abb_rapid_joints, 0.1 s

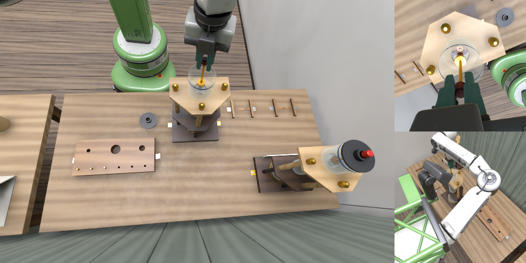R joints -11 104 -83 98 105 -94 118, 656 448 1171, 0 0 -100, -13 -99 0, 15. Torso joints 468. Base. Camera 964 424 1541, -31 4 -95, -7 100 7
MoveAbsJ [-11.1,103.7,-83.5,98.1,104.5,-94.4,118.0], vmax, fine, tool0;
g_MoveTo 14.7;
Set_torso [468.0];
Set_base [0.0,0.0,0.0];

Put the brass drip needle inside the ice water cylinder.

MoveAbsJ [-10.9,102.2,-84.6,99.2,102.9,-93.3,118.5], vmax, fine, tool0;
g_MoveTo 0.0;
